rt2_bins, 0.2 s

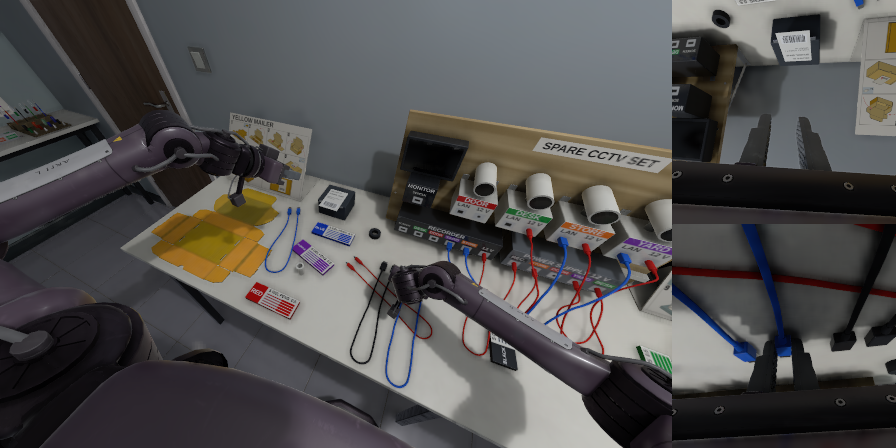R 566 -32 18, 63 -8 -77, 13 99 0, 14. L 554 353 313, 76 -21 -62, 26 97 0, 25. Base. Head 24 46. Camera 129 35 659, 63 28 -72, 41 -91 0

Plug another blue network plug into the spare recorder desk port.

0 131 129 141 128 128 128 255 128 128 128 128 128 128 197 128 128 128 128 128
